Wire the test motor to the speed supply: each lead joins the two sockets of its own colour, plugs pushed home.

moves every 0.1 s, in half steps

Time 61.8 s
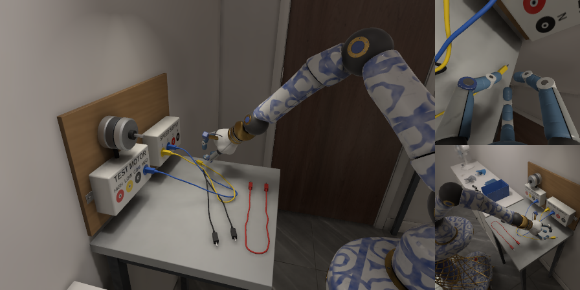C525 R494606464442565550531461587026t500479647i518511647m482511647e576513395

R495532509
R497518503
R500506500500502500500
hold
hold
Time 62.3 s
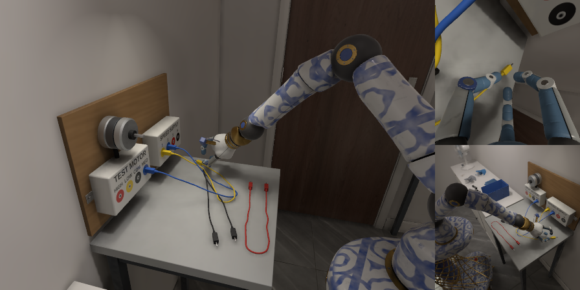C525 R493612466445567550532461586026t500479647i518511647m482511647e573516396

hold
R499500502
R492502506
R483506514500502500500
R473512522500504500500
R471518525
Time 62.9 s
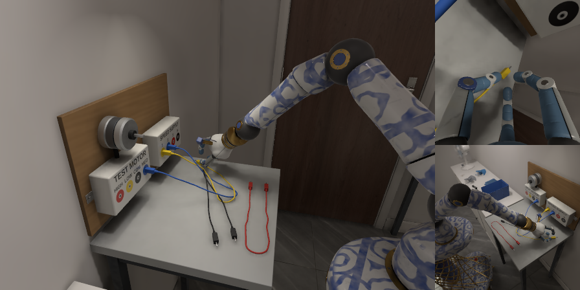C525 R490613469446567551533461586026t500479647i518511647m482511647e569518396

R476524519502502501500
R484526512502502501500
R493522505
R499516502
R502508501
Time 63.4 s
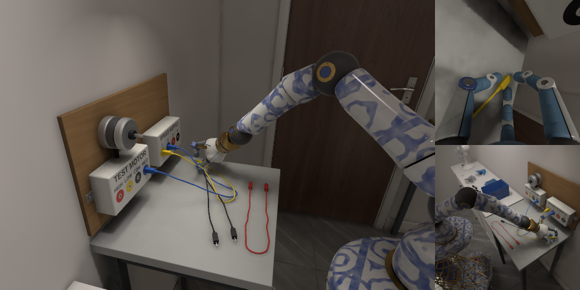C525 R486618471446566552534461585025t500481646i518511647m482511647e565524398

hold
R502504501m500499500
R502502501t500497502
hold
Rt500496502
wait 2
Rt500504500m511494500
Rt500515501
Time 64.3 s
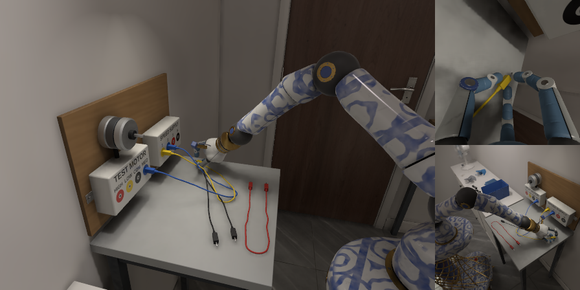C525 R486619471446566552534461585020t500483646i518511647m486508648e565524398

hold
Rt500511500m509494498
Rm513487494
hold
hold
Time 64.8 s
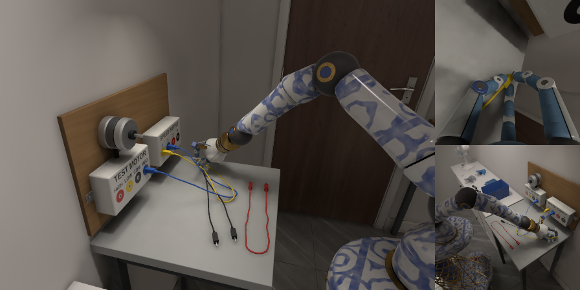C525 R486619472446566552534461585015t500490650i518511647m489511650e565524398

hold
hold
R503486500m511486493
R504468498
R507440498500498500500
